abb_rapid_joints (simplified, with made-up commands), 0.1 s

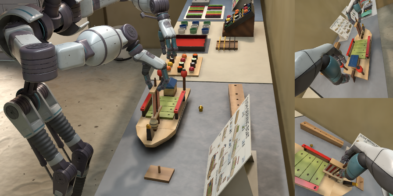R joints 121 50 -100 129 -124 76 -99, 623 -105 248, -1 1 -100, 100 7 -1, 20, tips 22 36 153, 34 76 155, 9 76 154. L joints 111 82 -89 129 89 -52 3, 554 282 247, -1 -2 -100, -71 70 -1, 46, tips 21 -24 153, 33 -91 155, 9 -92 155. Torso joints 485. Base. Camera 1179 -1624 1000, -33 83 -45, 94 34 -6
T_ROB_R: MoveAbsJ [121.1,50.5,-100.0,129.4,-124.0,75.6,-98.7], v10, fine, tool0;
T_ROB_R: g_MoveTo 20.0;
T_ROB_R: Set_thumb [21.5,35.5,153.4];
T_ROB_R: Set_index [33.7,75.6,155.1];
T_ROB_R: Set_middle [9.2,76.2,154.4];
T_ROB_L: MoveAbsJ [111.0,82.1,-89.2,128.8,89.0,-52.0,2.8], v10, fine, tool0;
T_ROB_L: g_MoveTo 46.5;
T_ROB_L: Set_thumb [20.9,-24.5,153.1];
T_ROB_L: Set_index [33.4,-91.0,154.6];
T_ROB_L: Set_middle [8.5,-91.7,154.7];
Set_torso [485.0];
Set_base [0.0,0.0,0.0];

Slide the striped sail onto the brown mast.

T_ROB_R: MoveAbsJ [121.3,50.6,-99.9,129.4,-123.7,75.6,-98.8], v20, fine, tool0;
T_ROB_R: g_MoveTo 22.3;
T_ROB_R: Set_thumb [21.5,34.2,152.9];
T_ROB_R: Set_index [33.7,78.2,155.1];
T_ROB_R: Set_middle [9.2,79.3,154.4];
T_ROB_L: MoveAbsJ [111.2,75.6,-89.1,126.3,80.6,-53.2,16.0], v300, fine, tool0;
T_ROB_L: Set_thumb [21.0,-24.3,153.1];
T_ROB_L: Set_index [33.4,-91.6,154.6];
